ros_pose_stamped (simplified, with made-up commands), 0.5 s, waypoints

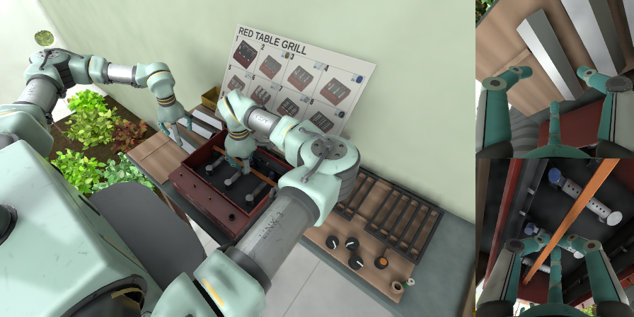R 484 49 71, 3 -1 -100, -100 0 -3, 14, tips 0 -17 147, 11 8 145, -11 8 146. L 452 348 59, 0 0 -100, 100 -7 0, 80, tips 0 48 147, 42 -24 147, -42 -24 146. Base. Camera 147 -286 676, 44 47 -77, 67 -74 -7
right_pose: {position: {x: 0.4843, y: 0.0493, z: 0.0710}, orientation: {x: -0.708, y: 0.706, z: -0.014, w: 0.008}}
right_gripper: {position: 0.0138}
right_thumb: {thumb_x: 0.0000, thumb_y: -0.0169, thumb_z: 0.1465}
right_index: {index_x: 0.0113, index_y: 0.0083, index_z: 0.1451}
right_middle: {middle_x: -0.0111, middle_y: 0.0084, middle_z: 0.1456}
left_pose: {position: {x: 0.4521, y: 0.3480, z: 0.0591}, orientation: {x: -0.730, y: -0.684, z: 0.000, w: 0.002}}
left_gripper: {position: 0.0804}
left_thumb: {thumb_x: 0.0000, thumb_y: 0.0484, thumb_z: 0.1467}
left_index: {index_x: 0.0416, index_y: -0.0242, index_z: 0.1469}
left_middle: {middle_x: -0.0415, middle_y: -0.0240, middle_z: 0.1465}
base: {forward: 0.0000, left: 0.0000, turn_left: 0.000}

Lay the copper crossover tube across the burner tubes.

right_pose: {position: {x: 0.4831, y: 0.0497, z: 0.0630}, orientation: {x: -0.707, y: 0.705, z: -0.038, w: 0.042}}
right_gripper: {position: 0.0000}
right_thumb: {thumb_x: 0.0000, thumb_y: -0.0088, thumb_z: 0.1437}
right_index: {index_x: 0.0068, index_y: 0.0040, index_z: 0.1424}
right_middle: {middle_x: -0.0063, middle_y: 0.0040, middle_z: 0.1428}
left_pose: {position: {x: 0.4520, y: 0.3478, z: 0.0592}, orientation: {x: -0.730, y: -0.684, z: -0.001, w: 0.002}}
left_gripper: {position: 0.0803}
left_thumb: {thumb_x: 0.0000, thumb_y: 0.0482, thumb_z: 0.1467}
left_index: {index_x: 0.0420, index_y: -0.0238, index_z: 0.1470}
left_middle: {middle_x: -0.0418, middle_y: -0.0238, middle_z: 0.1470}
